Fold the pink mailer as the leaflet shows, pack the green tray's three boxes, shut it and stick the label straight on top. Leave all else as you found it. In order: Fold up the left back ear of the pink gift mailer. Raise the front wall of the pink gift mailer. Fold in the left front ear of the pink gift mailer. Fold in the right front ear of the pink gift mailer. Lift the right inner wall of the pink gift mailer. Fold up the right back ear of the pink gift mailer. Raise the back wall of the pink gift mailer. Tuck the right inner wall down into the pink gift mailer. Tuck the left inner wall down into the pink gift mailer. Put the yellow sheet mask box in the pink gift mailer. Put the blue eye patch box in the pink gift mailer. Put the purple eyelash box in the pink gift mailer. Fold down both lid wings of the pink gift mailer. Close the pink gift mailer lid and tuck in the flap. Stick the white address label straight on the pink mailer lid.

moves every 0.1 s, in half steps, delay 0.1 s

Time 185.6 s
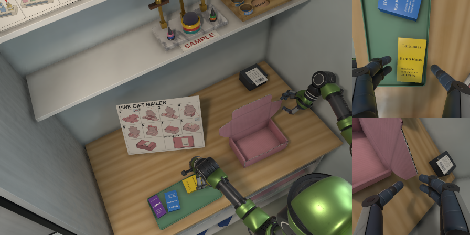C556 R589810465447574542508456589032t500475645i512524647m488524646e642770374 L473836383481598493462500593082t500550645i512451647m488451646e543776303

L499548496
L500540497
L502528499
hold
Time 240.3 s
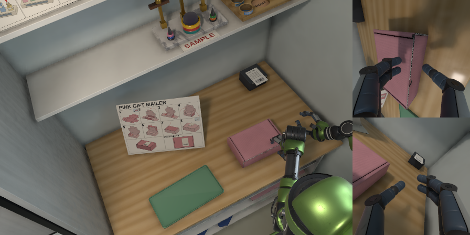C556 R604814443452531582556438555025t500478646i512520647m488520646e653775322 L573828415477582552533557425042t500531645i512473646m488472646e557774316

R475422557526490491500 L451400488519476492500t500496500i500504500m500504500
R469402575532488489500 L440384487524470488500t500497500i500504500m500504500
R464388585535490486500 L432368487530468486500t500499500
R464382588537490485500 L430364485533468486500t500499500i500499500m500499500
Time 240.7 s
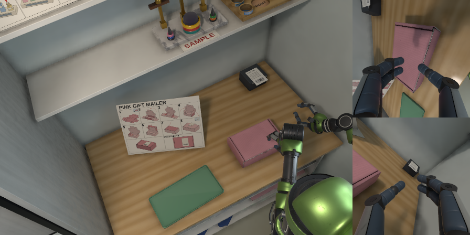C556 R601803452450523583550429549025t500478646i512520647m488520646e653776329 L566812413474578557544562435029t500523645i512478646m488477646e555775310

R462382586537492482500 L431362482535470486500t500495499i500502500m500502500
R462386589536492481500 L432362481537470488500t500499500
R460398596532494476500 L431364479538472489500t500497499
R456412607528494471500 L428366479536472491500t500502501m500502501
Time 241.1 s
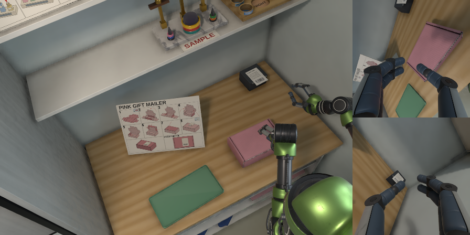C556 R594783467447510584540415535025t500478646i512520647m488520646e650777343 L554788411469568566560568457023t500519645i512479646m488478646e552776304

R451438619519496463500 L420374478535472492500
R444460627511498454500 L411384478533470493500
R442478634503502448500 L393412475525464495500t500501500
R443486631499504446500 L375440471517460496500
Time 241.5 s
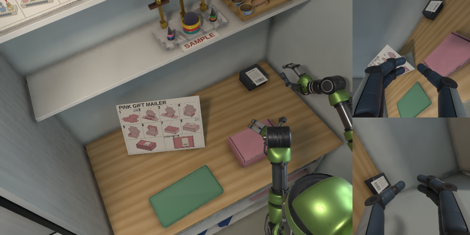C556 R586772487446509584521405524025t500479646i512520647m488520646e643773365 L541766408461556573569571482024t500521646i512480646m488480647e551776302

R453488606499506454500 L359466469510456497500
R466492572499506467500 L358482470506458498500
R483494535499504480500 L387490474503466500500
R495496512 L422494479501476502500
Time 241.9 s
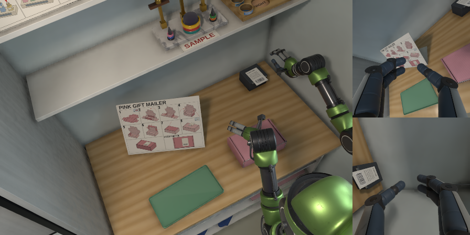C556 R577770507452523585495403524025t500479646i512520647m488520646e633763385 L518758403446552566572569505024t500521645i512480646m488480647e548776303

L459496488
L479496494500492500500
L493498498
L499500498500498500500
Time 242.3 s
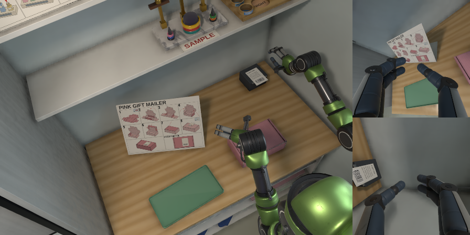C556 R577770508454525585491403524025t500479646i512520647m488520646e632761387 L507758401439551561571569513024t500521645i512480646m488480647e547776304

hold
hold
R500498497
hold
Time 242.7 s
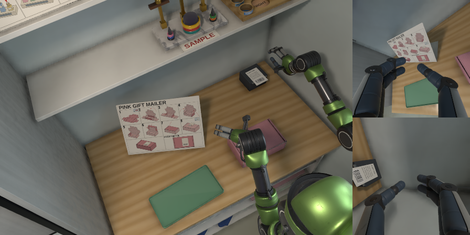C556 R577770509454525585491403524025t500479646i512520647m488520646e632761388 L507758401439551560571569513024t500521645i512480646m488480647e547776304

hold
hold
R502498499
hold
R502498499
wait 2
R500502497 L502500499
R500508497e500508503 L502508499e500510503
R500520497e500520503 L502520499e500522503
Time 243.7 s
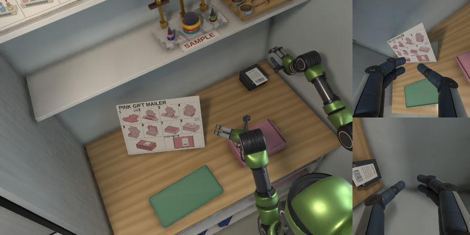C556 R577770509454525585491403524025t500479646i512520647m488520646e632761388 L507758401439551560571569513024t500521645i512480646m488480647e547776304

R500534497e500534503 L500534497e500536503
R502546499e500544503 L500546497e500546500
R502556499e500550500 L500556497e502552496
R502560499e500552500 L500562497e502554493
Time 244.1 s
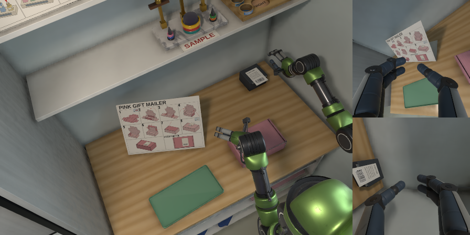C556 R577775509454525585491403524025t500479646i512520647m488520646e632766388 L507763401439551560571569513024t500521645i512480646m488480647e547781304

R500556497e500552500 L500558497e500552497
R500552497e498552501 L500552497e500552500
R500550497e498552501 L502550499e500552503
R500552497e498552501 L502552499e500552503
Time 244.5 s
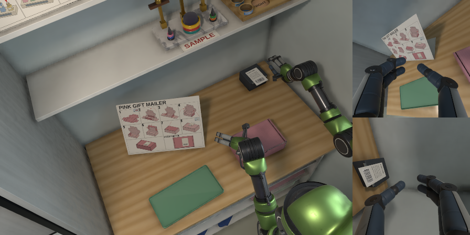C556 R577786509454525585491403524025t500479646i512520647m488520646e632775387 L507773401439551560571569513024t500521645i512480646m488480647e548790303

R500552497e498552501 L502552499e498552501
R500550497e500550503 L500550497e500552503
R500550497e500550503 L500550497e498552501
R502548499e500550503 L500548497e500552503
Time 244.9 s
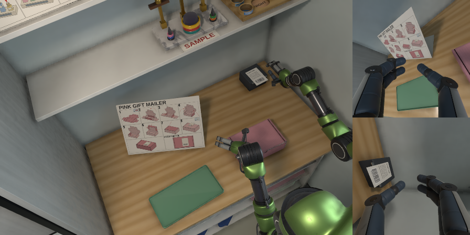C556 R577795509454525585491403524025t500479646i512520647m488520646e632784387 L507782401439551560571569513024t500521645i512480646m488480647e548799303

R502550499e500550503 L500550497e500552503
R502550499e500550503 L500552497e500552503
R500550497e500552503 L502552499e500552503
R500548497e500552503 L502550499e498552504
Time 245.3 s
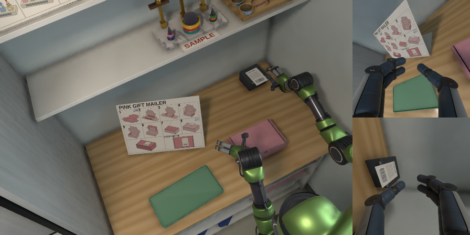C556 R577804509454525585491403524025t500479646i512520647m488520646e632793387 L507791401439551560571569513024t500521645i512480646m488480647e548808303

R500548497e500552503 L502550499e498552504
R500550497e500552503 L500552497e500552503
R499550498e500552503 L500552497e500552503
R499550498e500552503 L500550497e500552503
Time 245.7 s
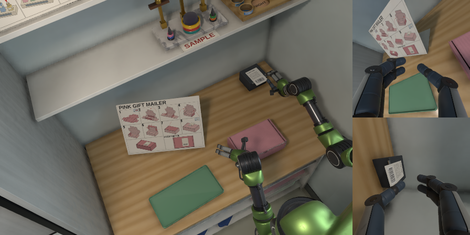C556 R577812509454525585491403524025t500479646i512520647m488520646e632802387 L507800401439551560571569513024t500521645i512480646m488480647e548817303

R502546499e498550504 L500546497e498552507
R502536499e498548504 L502536499e496550514
R502524499e498534504 L502524499e496536511
hold
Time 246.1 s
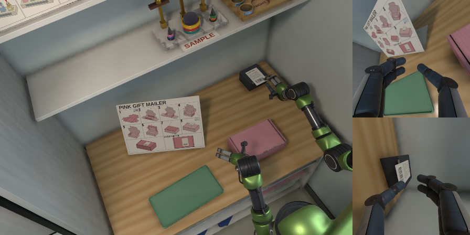C556 R577821509454525585491403524025t500479646i512520647m488520646e632811388 L507808401439551560571569513024t500521645i512480646m488480647e547826304

hold
hold
hold
hold
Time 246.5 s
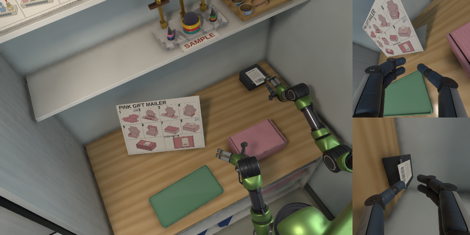C556 R577822509454525585491403524025t500479646i512520647m488520646e632813388 L507810401439551560571569513024t500521645i512480646m488480647e547828304

R500498497495502494500
R499498498491504489500 L499500498
R499496498490504488500
R499498498491504489500
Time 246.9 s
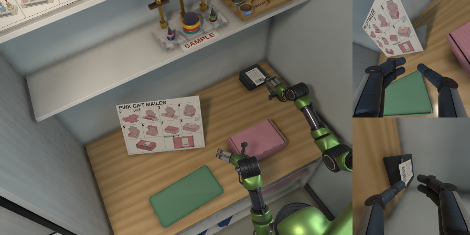C556 R577822509455528585489404526025t500479646i512520647m488520646e631813389 L507810401439551560571569513024t500521645i512480646m488480647e547828304

hold
hold
hold
hold
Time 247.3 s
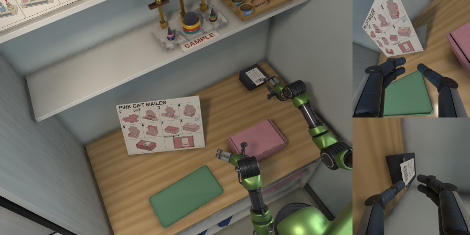C556 R577822509458534584485406530025t500479646i512520647m488520646e629811390 L507810401439551560571569513024t500521645i512480646m488480647e547828304

R498512507
R496528514
R489546525500498500500
R486554533
R481546539
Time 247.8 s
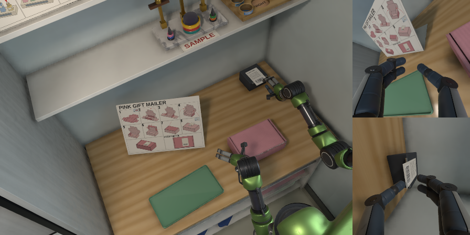C556 R576826511458534584485406530025t500479646i512520647m488520646e629810391 L507810401439551560571569513024t500521645i512480646m488480647e547828304

R481528542
R483512533
R489502522t500505500i500495500m500496501
R495500509t500506500i500494500
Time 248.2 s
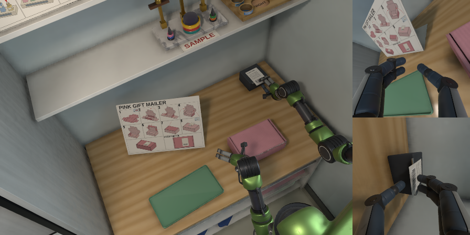C556 R572833518457534584485406530025t500479646i512520647m488520646e627806397 L507810401439551560571569513024t500521645i512480646m488480647e547828304

Rt500506500i500494500m500495500
Rt500506500i500494500m500494500
Rt500506500i500494500m500494500
Rt500506500i500494500m500494500
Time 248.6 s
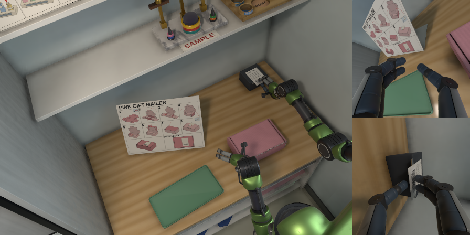C556 R572833520458534584485406530012t500485646i512514647m488515647e626804398 L507810401439551560571569513024t500521645i512480646m488480647e547828304

Rt500506500i500494500m500494500
Rt500506500i500494500m500494500
Rt500502499i500498499m500498499
Rt500505497i500495497m500496497
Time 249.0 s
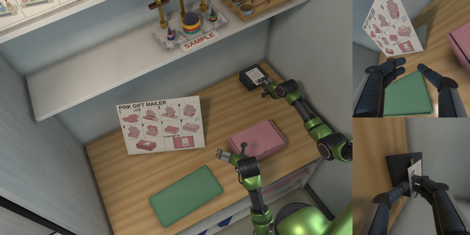C556 R572833520458534584485406530000t500492646i512509648m488509648e626804398 L507810401439551560571569513024t500521645i512480646m488480647e547828304

Rt500510494i500492495m500492495
Rt500512493i500490495m500490495
R502496496t500511494m500491496
R502486493t500510495i500490496
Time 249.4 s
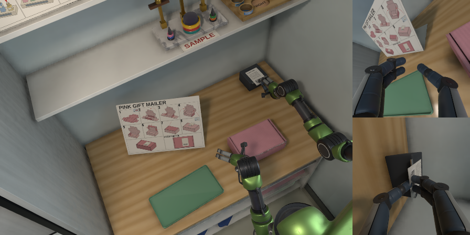C556 R572833520457534584485406530000t500494645i512508646m488508646e626804398 L507810401439551560571569513024t500521645i512480646m488480647e547828304

R504472489
R509456482
R514440470
R521426462
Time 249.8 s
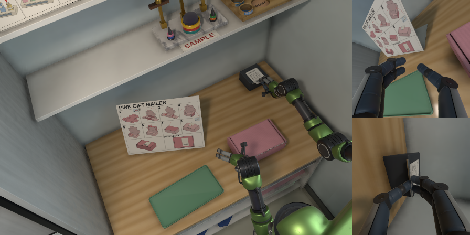C556 R572829519458534584485406530000t500495644i512507646m488507646e626805398 L507810401439551560571569513024t500521645i512480646m488480647e547828304

R524418451
R529418442
R533426433
R529442442
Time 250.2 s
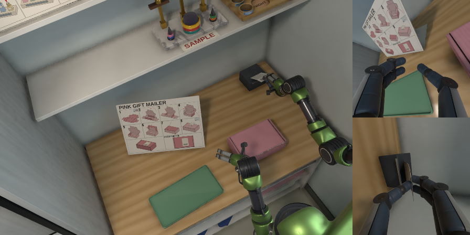C556 R576817511458534584485406530000t500495644i512507646m488507646e628808394 L507810401439551560571569513024t500521645i512480646m488480647e547828304

R522458451
R507474450500504500500
R496480436500508497500
R484484409502512496500
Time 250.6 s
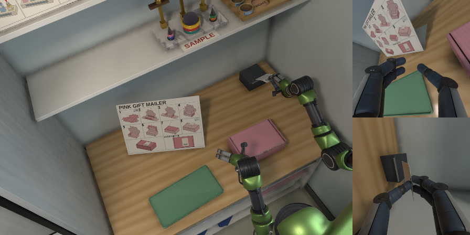C556 R580808502458534584485406530000t500495644i512507646m488507646e630812389 L507810401439551560571569513024t500521645i512480646m488480647e547828304

R478482386503516497500 L503498500500500497500t500496500i500503501m500505500
R475484373504516499500 L513498513502498483500t500495500i500504501m500506500
R472486370503514500500 L528500531503494463500t500495500i500504500
R468494371 L543500552505490441500t500498499i500502499m500503499
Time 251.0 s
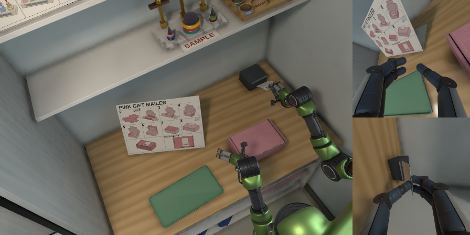C556 R577806485465534588486406530000t500495644i512507646m488507646e629818378 L508810401440553560573568514019t500518645i512482647m488483647e547828305

R462502373 L553500567506486422500t500494498i500505498m500505498
R458508374498498501500 L557498575501486413500t500498499i500502499m500502499
R453510375498496504500 L558498576494486409500t500496499i500504499m500504499
R453510375498492504500 L556498576489486408500t500494498i500505499m500505499
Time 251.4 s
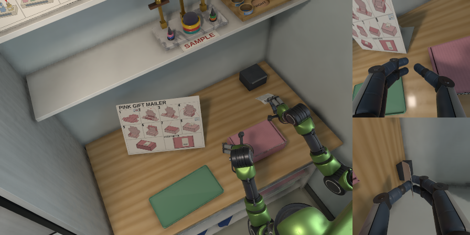C556 R571806463468533589487406531000t500495644i512507646m488507646e630823366 L516811412460571558592534521009t500513644i512486645m488488646e542825317

R453512375497490503500 L551500574484486409500
R455514374495488504500 L547500573480486410500t500504502i500498501m500496501
R457514380495488504500 L543502568478486414500i500496502
R468510405497488503500 L535500554481488430500
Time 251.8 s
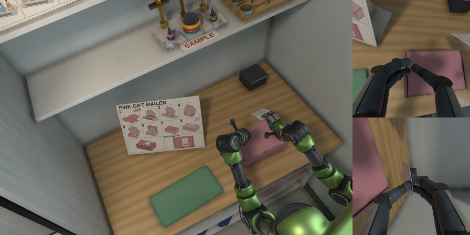C556 R563808442463534587487406532000t500495644i512507646m488507646e632826355 L526811425498587549595486529001t500509643i512490645m488492645e535820330

R478506435 L524500538486492452500
R488502463500494503500 L514500520493496472500
R493502480t500508496i500490495m500491496 L508500509
hold
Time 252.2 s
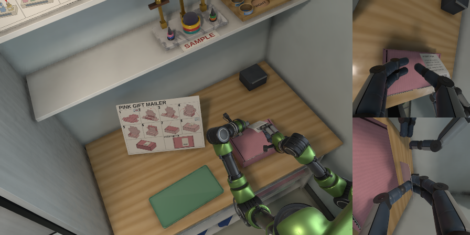C556 R558809429459535584487406532000t500495644i512507646m488507646e635827350 L531812432526588540583459537012t500515645i512486647m488487646e532816336

hold
hold
L502500499500500500500
hold
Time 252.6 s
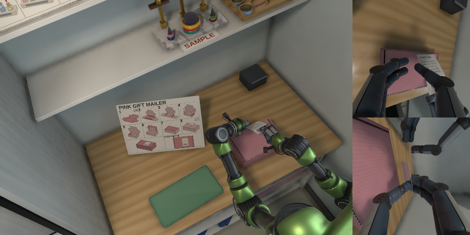C556 R557810428458534584487406532000t500494644i512507646m488507646e636827349 L531812433527587540582457537012t500515645i512486647m488487646e531816336

hold
R502506499497502497500
R500514500495504494500 L504500499
R500526497492506491500 L518506506496502495500
R499534496492508491500 L534514516494506489500
R502538490 L556522526489510483500
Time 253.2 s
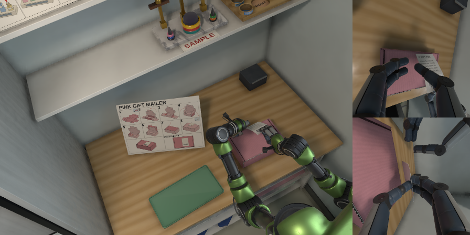C556 R557812428460537584485407535000t500494644i512507646m488507646e635827350 L532812433528587540582457537012t500515645i512486647m488487646e532816336

R507538486 L569530533486512480500
R510536481 L575536537486512480500
R511534478 L572540534486512483500
R511534475 L564546527487510487500
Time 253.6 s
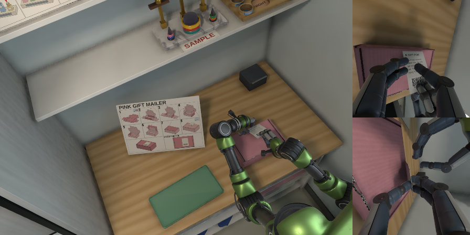C556 R558819426464540584484408537000t500494644i512507646m488507646e637827348 L543817438539586531580451535012t500515645i512486647m488487646e533814341

R511534478 L554550521490508491500
R509528482 L534548513493506495500
R507518486 L518540503
L506530501
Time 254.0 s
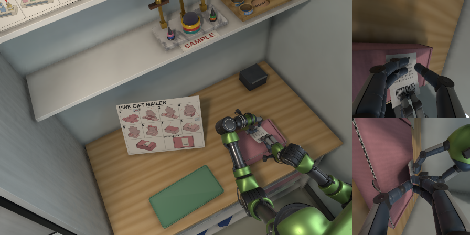C556 R559824422463540584484408537000t500494644i512507646m488507646e642828345 L552825442546586523578448534012t500515645i512486647m488487646e536812344

R501504494 L502520496
R500502497 L502512490
R500504497 L507510484i500497501m500497502
L512508474i500495502m500495502
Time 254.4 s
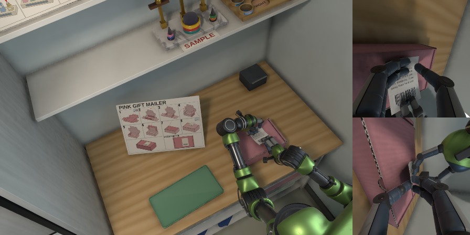C556 R560826422463540584484408537000t500494644i512507646m488507646e643828344 L553829442547586523579448534009t500515645i512490645m488489645e536813343

R502502499 L516506469i500494502m500494503
L516506463i500493503m500492503
Rt500506498i500493497m500493497 L516506463i500493503
Rt500502499i500497499m500498499 L514508467i500493503m500490504
